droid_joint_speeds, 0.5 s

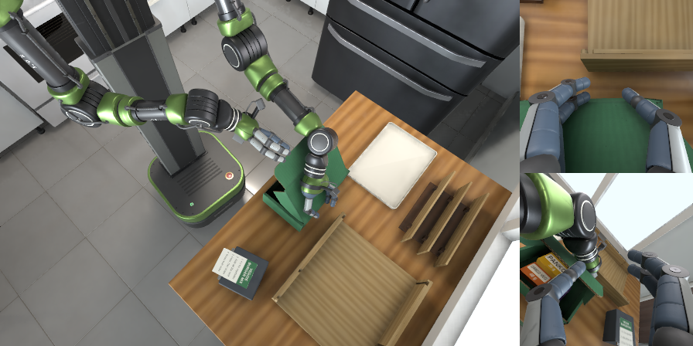R joints -37 -2 112 16 -63 39, 540 113 303, 90 35 -26, 42 -56 71, 60, tips 0 -39 145, 12 38 147, -12 38 147. L joints 0 21 61 48 -59 62, 701 158 91, 52 1 -85, 3 -100 0, 45, tips 0 31 145, 12 -31 146, -12 -31 146. Torso joints 817. Base. Camera 778 -176 993, -30 26 -92, 65 76 0

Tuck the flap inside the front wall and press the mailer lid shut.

[0.02, 0.04, -0.05, 0.02, 0.00, -0.03, 0.53, 0.000, 0.000, 0.000, 0.000, 0.000, 0.000, 0.000, 0.000, 0.000, 0.00, -0.01, 0.01, 0.00, 0.00, 0.00, 0.65, 0.000, 0.000, 0.000, 0.000, 0.000, 0.000, 0.000, 0.000, 0.000, 0.000, 0.000, 0.000, 0.000]
